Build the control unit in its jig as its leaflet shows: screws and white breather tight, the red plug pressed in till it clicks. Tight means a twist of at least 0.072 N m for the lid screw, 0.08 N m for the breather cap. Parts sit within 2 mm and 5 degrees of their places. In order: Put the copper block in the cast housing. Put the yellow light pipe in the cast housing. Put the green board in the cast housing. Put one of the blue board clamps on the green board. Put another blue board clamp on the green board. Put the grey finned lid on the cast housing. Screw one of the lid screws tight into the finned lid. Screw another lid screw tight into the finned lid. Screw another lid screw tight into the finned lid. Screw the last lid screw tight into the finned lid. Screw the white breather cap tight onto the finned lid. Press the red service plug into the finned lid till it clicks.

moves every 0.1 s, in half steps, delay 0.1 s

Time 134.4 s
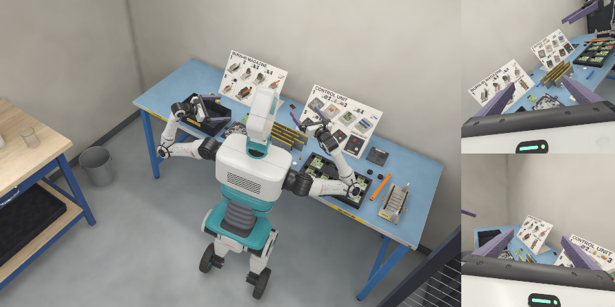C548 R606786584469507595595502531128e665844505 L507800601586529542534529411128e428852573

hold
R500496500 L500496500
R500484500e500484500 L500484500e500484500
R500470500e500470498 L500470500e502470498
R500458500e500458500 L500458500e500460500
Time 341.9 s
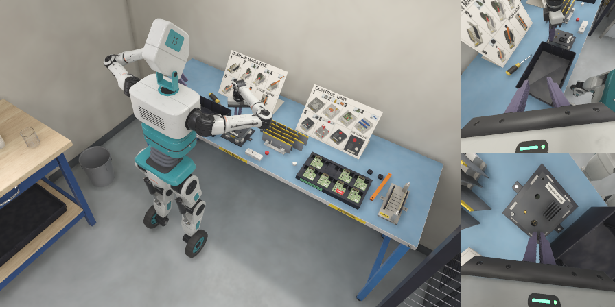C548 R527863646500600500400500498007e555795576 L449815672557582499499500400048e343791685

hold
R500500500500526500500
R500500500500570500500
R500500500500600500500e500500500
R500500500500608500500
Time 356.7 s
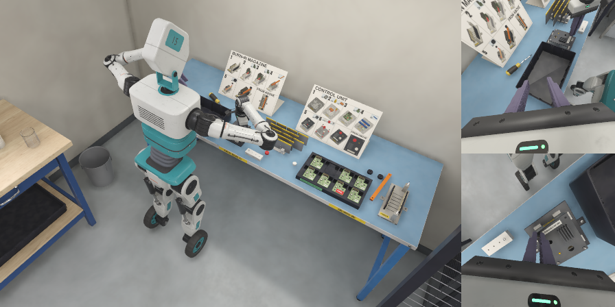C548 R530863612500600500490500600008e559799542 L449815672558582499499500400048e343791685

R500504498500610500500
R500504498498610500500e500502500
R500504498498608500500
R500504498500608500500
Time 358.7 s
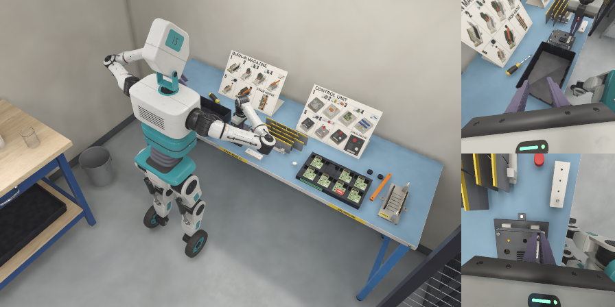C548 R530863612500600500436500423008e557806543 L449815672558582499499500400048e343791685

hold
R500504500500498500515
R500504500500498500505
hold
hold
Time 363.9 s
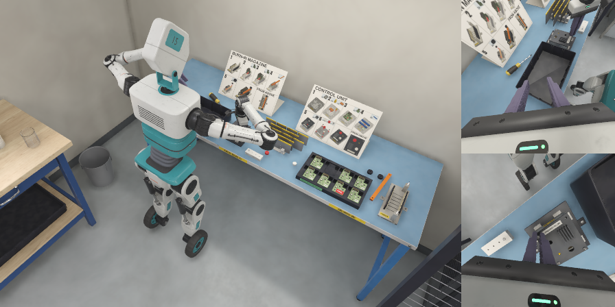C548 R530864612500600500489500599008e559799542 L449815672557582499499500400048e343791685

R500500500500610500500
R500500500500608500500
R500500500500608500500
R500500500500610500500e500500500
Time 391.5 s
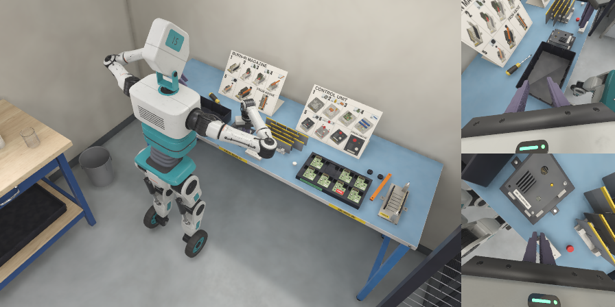C548 R535857600500600500596500528008e557796528 L449815672557582499499500400048e343791685

R456488541500410500500
R456490541500410500500
R456492543500408500500
R456494543500408500500
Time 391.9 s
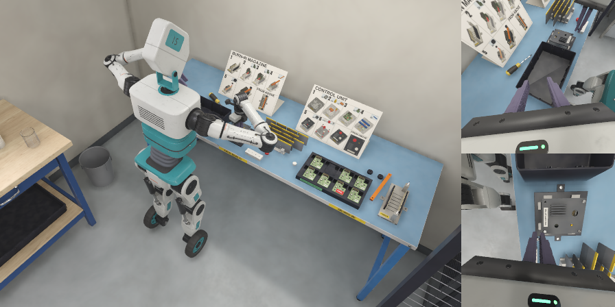C548 R527855608500600500563500578008e558800539 L449815672557582499499500400048e343791685

R456496541500410500500
R454498541500410500500
R456506541500410500500
R459514538500412500500
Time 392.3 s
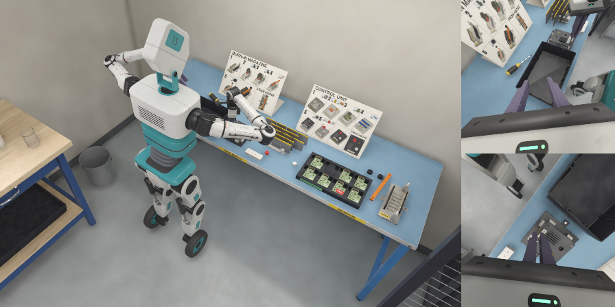C548 R517854618500600500497500600008e558803555 L449815672557582499499500400048e343791685

R471520527500426500500
R483524515502446500500
R493516507502470502500
hold
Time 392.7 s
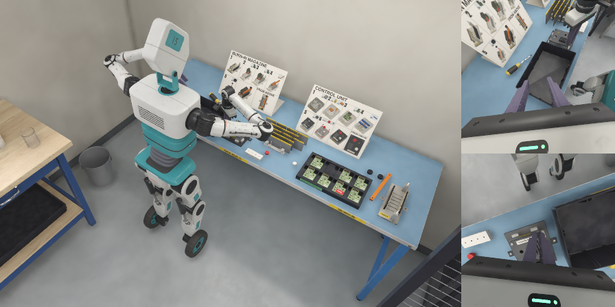C548 R511859623500600500450500587007e556805564 L449815672557582499499500400048e343791685

R500500500
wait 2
R500502500
R500506500
R500506500
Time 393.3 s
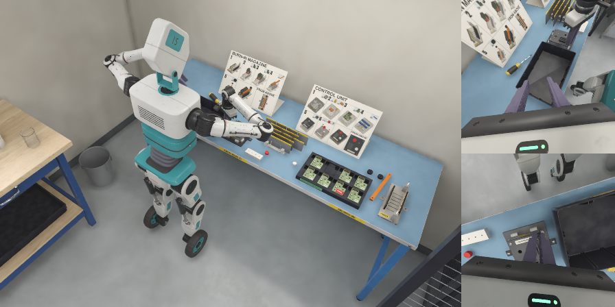C548 R511859623500600500449500586007e556806564 L449815672557582499499500400048e343791685

R500506500498502498500
R500506500
R500506500500500500500
R500508500
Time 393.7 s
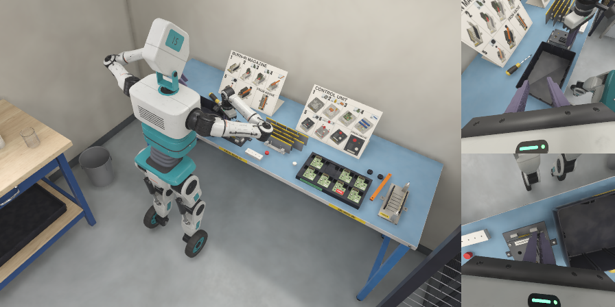C548 R511861623501600500449501586007e556806565 L449815672557582499499500400048e343791685

R502506500
R500506500
hold
hold
R500504498
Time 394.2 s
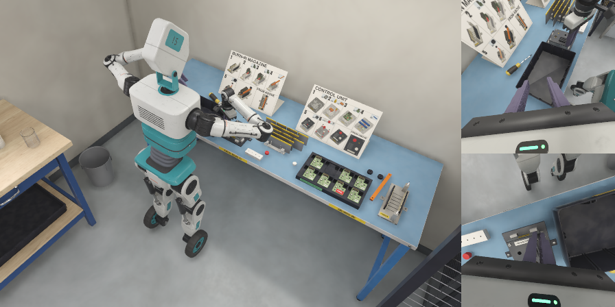C548 R511861623500600500449500586007e556807564 L449815672558582499499500400048e343791685

R498502498
R496502497
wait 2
R502502500
hold
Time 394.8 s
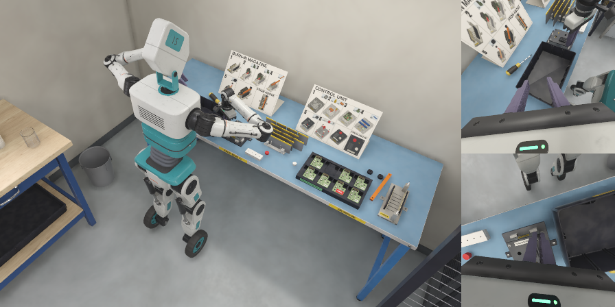C548 R511861623501600500449500586008e556807564 L449815672557582499499500400048e343791685

R504502501
R506500501
R506500503
R502500502
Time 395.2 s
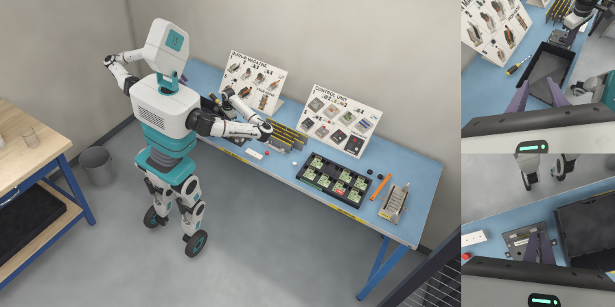C548 R511861623500600500449500586008e556807564 L449815672558582499499500400048e343791685

R498500502
hold
R497500504
R498500502
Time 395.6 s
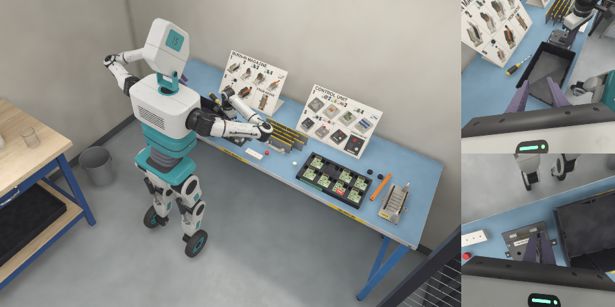C548 R511861623500600500449500586008e556807564 L449815672557582499499500400048e343791685

R500500498
R503500496
R503500496
R501500496
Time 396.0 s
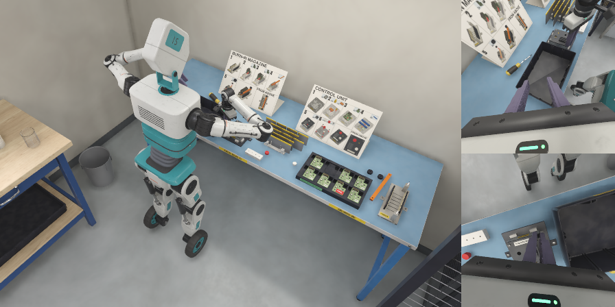C548 R511861623500600500449500586008e556807564 L449815672557582499499500400048e343791685

R503500494
R502500498
R500500500
R500502502
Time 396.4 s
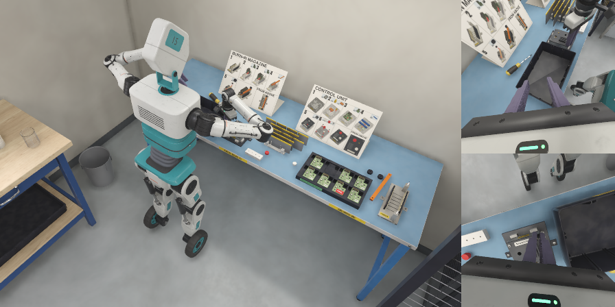C548 R511861623500600500449500586008e556807563 L449815672558582499499500400048e343791685

R500504502
hold
hold
hold
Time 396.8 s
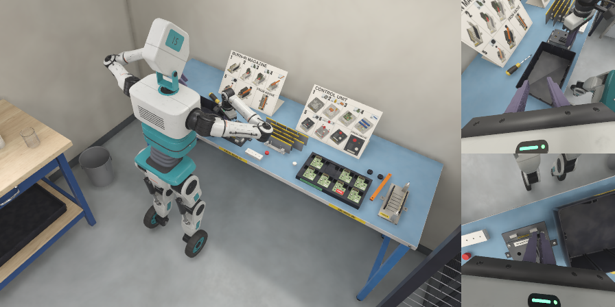C548 R511862623500600500449500586008e556807564 L449815672557582499499500400048e343791685

R500500500500484500500
R500502498500466500500
R500502498500460500500
R500502500500462500500
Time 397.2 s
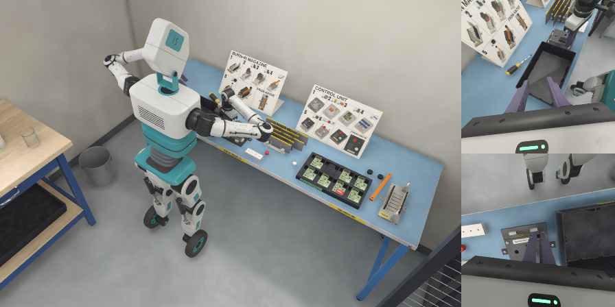C548 R511862623500600500433500574008e556806564 L449815672557582499499500400048e343791685

R500502500500462500500
R502502498500462500500
R502500498500462500500
R505500497500462500500
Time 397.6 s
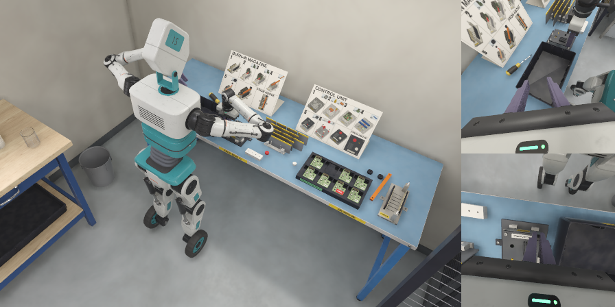C548 R512863623500600500416500554008e556806563 L449815672557582499499500400048e343791685

R505500497500460500500
R507500497500462500500
R507500497500462500500
R507502497498462498500
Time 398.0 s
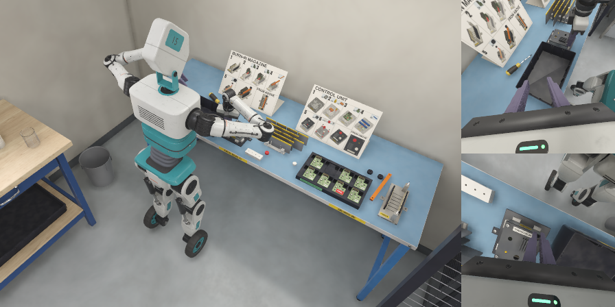C548 R512862622500600500404500527008e557804562 L449815672558582499499500400048e343791685

R507502497498462498500
R509502497498462500500
R509504497498462500500
R506504499500466498500
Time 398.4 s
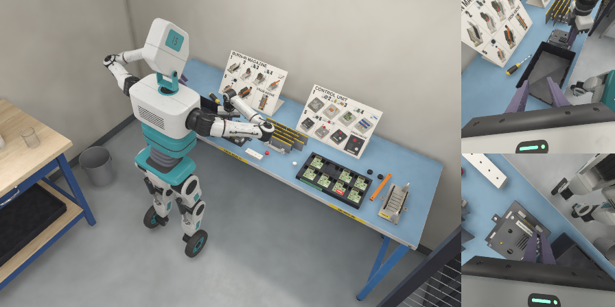C548 R513862622499600500400499497008e557803561 L449815672558582499499500400048e343791685

R504506501500480498500
R502508500498492498500
hold
R500508500
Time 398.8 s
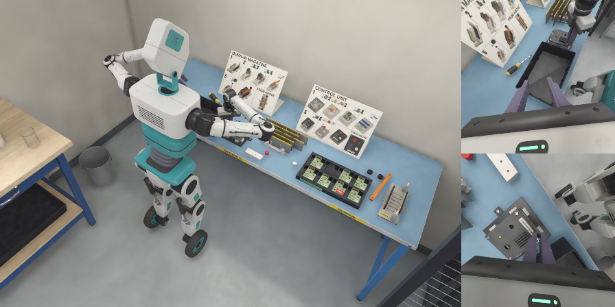C548 R513862622500600500401500483008e557803561 L449815672558582499499500400048e343791685

R500508500500502500500
hold
hold
R500504498
R498500498
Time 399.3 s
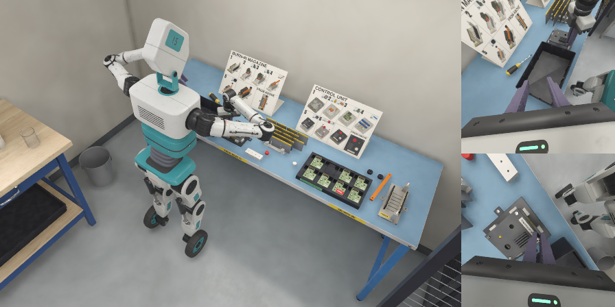C548 R513862622500600500401500483008e557803562 L449815672558582499499500400048e343791685

R499500496
R499500496
hold
R500502500
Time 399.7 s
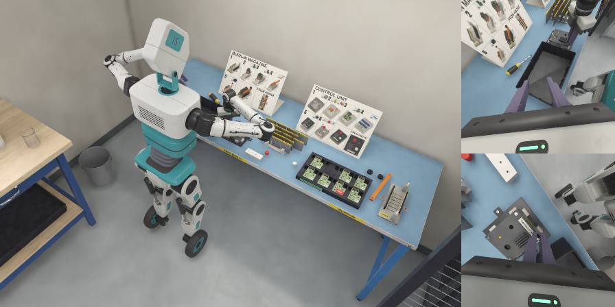C548 R513862622500600500401500484008e557803561 L449815672557582499499500400048e343791685

hold
R502502502
hold
R503502505
hold
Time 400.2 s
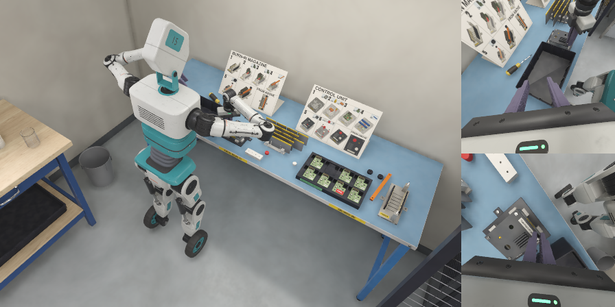C548 R513862622500600500401500483008e557803562 L449815672558582499499500400048e343791685

R503502505
R503502505
R503504505
hold
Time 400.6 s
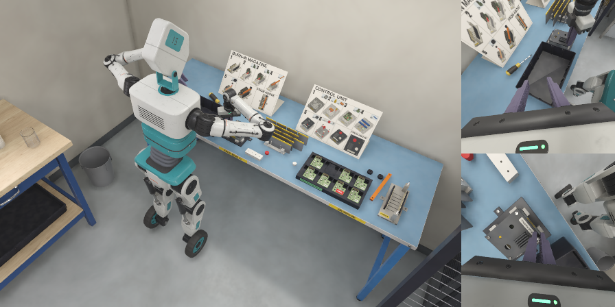C548 R513862622500600499401500483008e557803562 L449815672558582499499500400048e343791685

R502506502
R500506500
R500508500
hold
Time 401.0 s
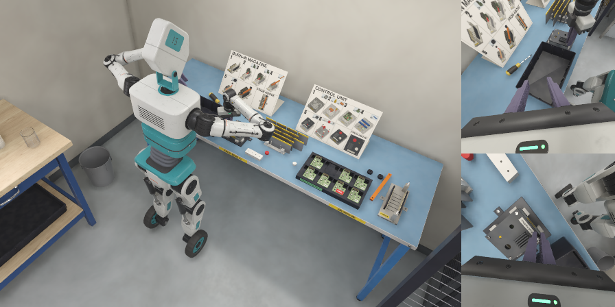C548 R513862622500600500401500483008e557803562 L449815672558582499499500400048e343791685

hold
R502504500
R504500501
R506500501
hold
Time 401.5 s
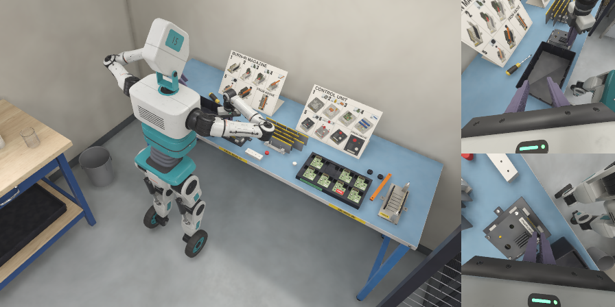C548 R513862622500600500401500483008e557803562 L449815672557582499499500400048e343791685

hold
R504502501
R502502500
hold
R500502500
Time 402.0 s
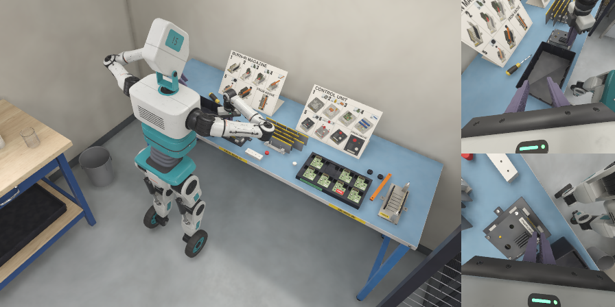C548 R513862622500600500401500483008e557803561 L449815672558582499499500400048e343791685

R498502500
hold
R496502497
hold
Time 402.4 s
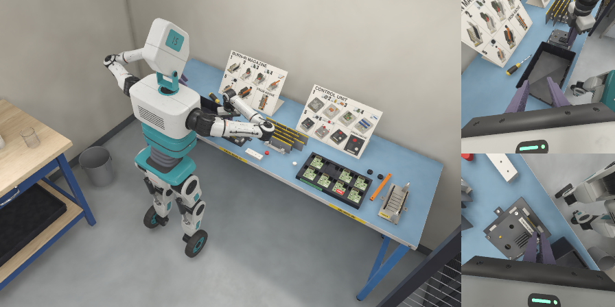C548 R513862622501600500401501484008e557803562 L449815672557582499499500400048e343791685

R496504499
hold
R500504500
R502502500
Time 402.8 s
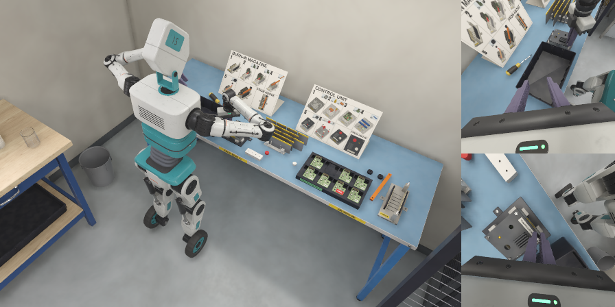C548 R513863622500600500401500484008e557803562 L449815672557582499499500400048e343791685

R504504501
hold
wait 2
R502502500
R500502500500508500500
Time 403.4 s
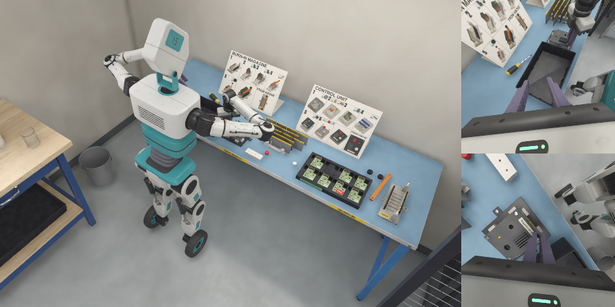C548 R513863622500600500401500483008e557803562 L449815672558582499499500400048e343791685

R496502499500546500500
R494502499500588500500
R494502501500606500500
R493502503500610500500
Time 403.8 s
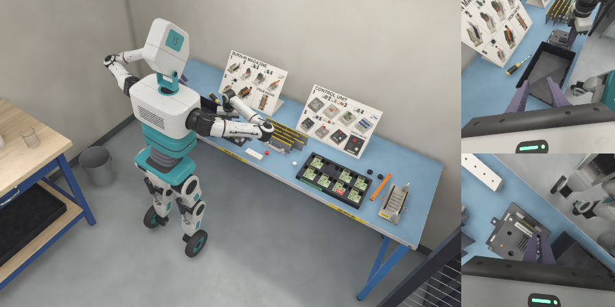C548 R512863622500600500402500518008e557804562 L449815672557582499499500400048e343791685

R495502505500612500500e497508508
R495502505500612500500
R497502506500610500500
R499502506502610500500
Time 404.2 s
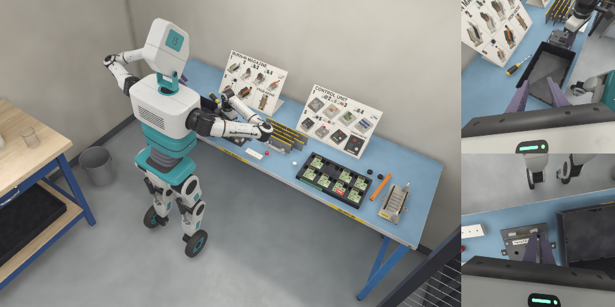C548 R511863623501600500447501585008e556807564 L449815672557582499499500400048e343791685

R501502506502610500500
R501502506500610500500e497504506
R503502507500610500500e501494504
R503502505500602500500
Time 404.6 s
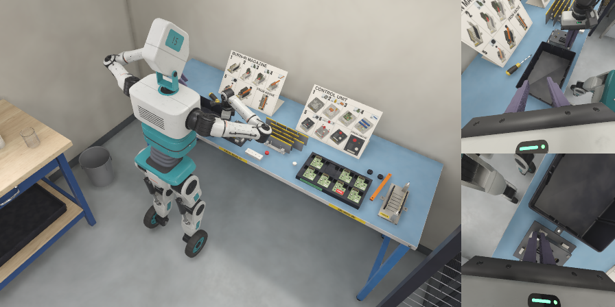C548 R511863624500600500528500596008e555809565 L449815672558582499499500400048e343791685

R504502503500562500500
R502502500500522500500
hold
hold
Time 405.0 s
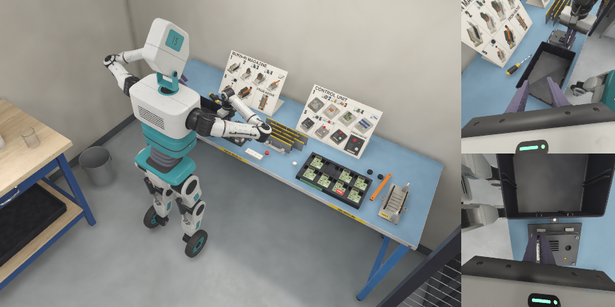C548 R511863625500600500570500571008e555809566 L449815672558582499499500400048e343791685

R500502498500498500514
R500502498500498500504
hold
hold
hold
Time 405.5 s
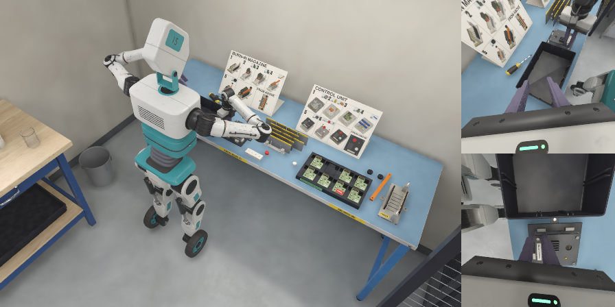C548 R511864625500600499570500571022e555809565 L449815672557582499499500400048e343791685

R500500502
R500500502500492500500
R498500498500454500500
R497500495500412500500
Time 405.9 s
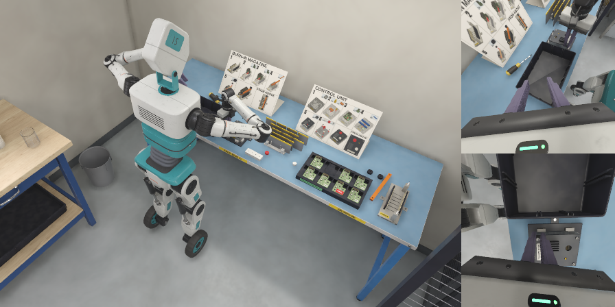C548 R511864625500600499568500573012e555809566 L449815672557582499499500400048e343791685

R497500493500394500500
R499500492500390500500
R501500492500390500500
R501500494500392500500
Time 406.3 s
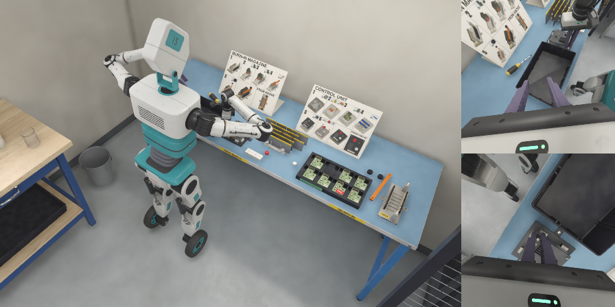C548 R511864624501600500501500600012e556807565 L449815672558582499499500400048e343791685

R503500494498392500500
R505500495498390500500
R505500495500390500500
R507500495500392500500
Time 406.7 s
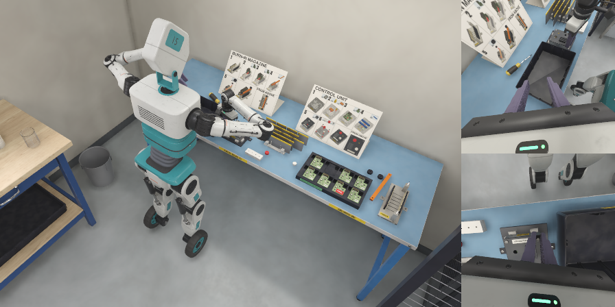C548 R511864622501600500426500568012e557804563 L449815672558582499499500400048e343791685

R506502499498392500500
R506502501498398500500
R504504499500436500500
R502506498
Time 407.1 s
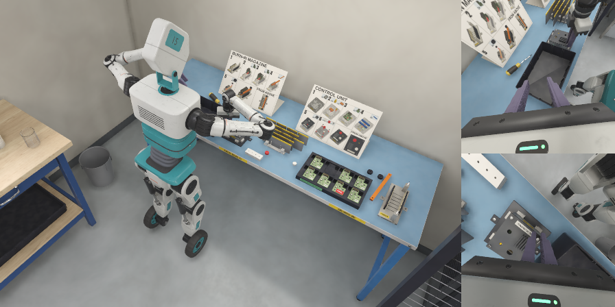C548 R513864622500600500400500493012e558801562 L449815672558582499499500400048e343791685

hold
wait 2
R500502498
R500498498498500500488
hold
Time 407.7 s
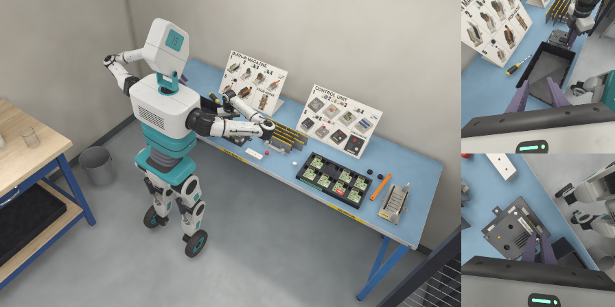C548 R513864622500600500401500483012e558801562 L449815672558582499499500400048e343791685

hold
hold
R500500500
hold
R500500500500508500500
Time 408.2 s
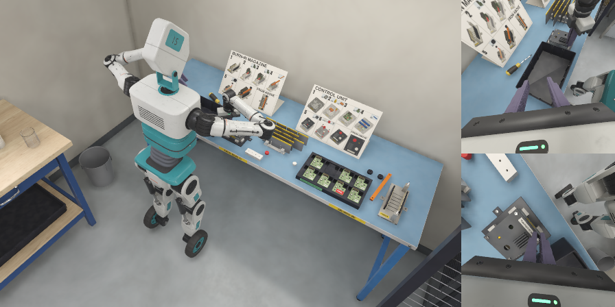C548 R513863622500600500401500483008e558801562 L449815672557582499499500400048e343791685

R498500500500548500500
R494500501500588500500
R493500503500606500500
R493500503502608500500
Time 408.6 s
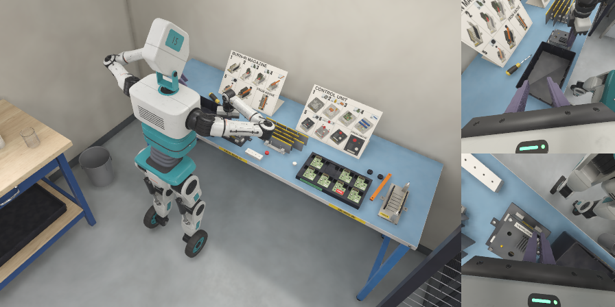C548 R512863622500600499402500518008e557802563 L449815672558582499499500400048e343791685

R495500505502608500500
R497500506500610500500
R497500506500610500500e497506508
R499500508502608500500
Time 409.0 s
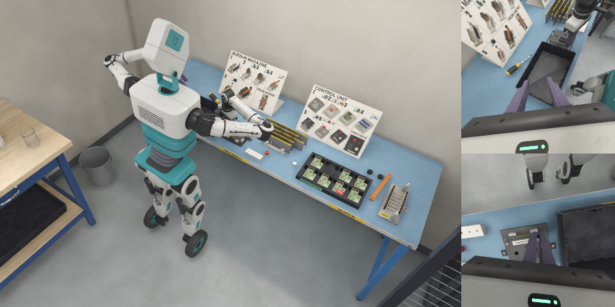C548 R511864623500600500448500585008e556805564 L449815672557582499499500400048e343791685

R499500508502608500500
R501500508500610500500
R503500507500610500500
R503500505502602498514
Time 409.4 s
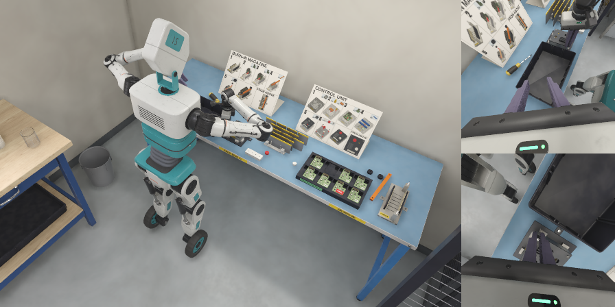C548 R511864624500600499528501596008e555807565 L449815672557582499499500400048e343791685

R502500502500562498504
R500500500500520500500
hold
hold
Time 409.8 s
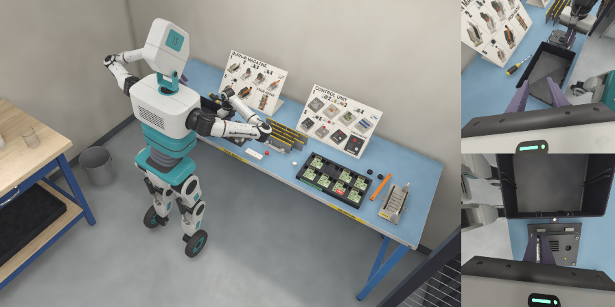C548 R511864625500600500570500572012e555809566 L449815672557582499499500400048e343791685

hold
R500500500500492500500
R498500498500454500500
R497500495500412500500
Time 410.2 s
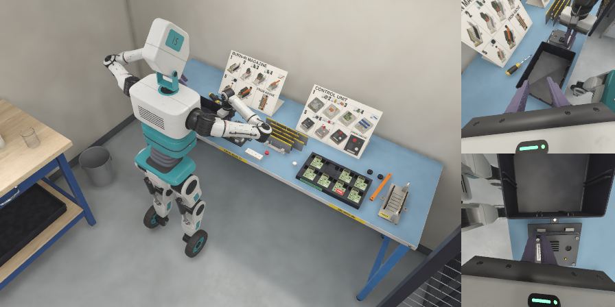C548 R511864625500600500568500573012e555809565 L449815672557582499499500400048e343791685

R499500494500394500500
R499500494500392500500
R499500492498392500500
R503500492498390500500
